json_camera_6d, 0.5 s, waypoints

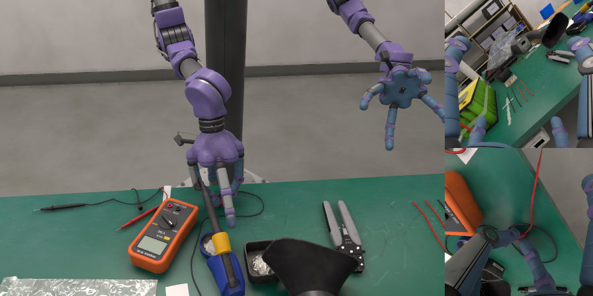R -4 126 969, 11 94 33, 98 -16 15, 2, tips 0 -11 179, 128 0 170, 0 12 179, -125 0 172. L 477 -87 1020, -22 66 -72, -97 -23 8, 195, tips 0 110 179, 110 0 179, 0 -110 179, -110 0 179. Camera 723, 0 -78 -62
{"right": {"position": [-0.004, 0.126, 0.969], "rotation": [-0.190, -0.305, 0.933, 0.976, -0.160, 0.146], "gripper": 0.002, "thumb": [0.000, -0.011, 0.179], "index": [0.128, 0.000, 0.170], "middle": [0.000, 0.012, 0.179], "ring": [-0.125, 0.000, 0.172]}, "left": {"position": [0.477, -0.087, 1.020], "rotation": [0.111, -0.714, -0.691, -0.970, -0.231, 0.083], "gripper": 0.195, "thumb": [0.000, 0.110, 0.179], "index": [0.110, 0.000, 0.179], "middle": [0.000, -0.110, 0.179], "ring": [-0.110, 0.000, 0.179]}}

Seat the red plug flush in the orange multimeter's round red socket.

{"right": {"position": [-0.030, 0.055, 0.947], "rotation": [-0.215, -0.302, 0.929, 0.971, -0.164, 0.172], "gripper": 0.000, "thumb": [0.000, 0.012, 0.164], "index": [0.115, 0.000, 0.177], "middle": [0.000, -0.021, 0.155], "ring": [-0.116, 0.000, 0.176]}, "left": {"position": [0.477, -0.087, 1.020], "rotation": [0.110, -0.714, -0.691, -0.970, -0.230, 0.083], "gripper": 0.195, "thumb": [0.000, 0.110, 0.179], "index": [0.110, 0.000, 0.179], "middle": [0.000, -0.110, 0.179], "ring": [-0.110, 0.000, 0.179]}}
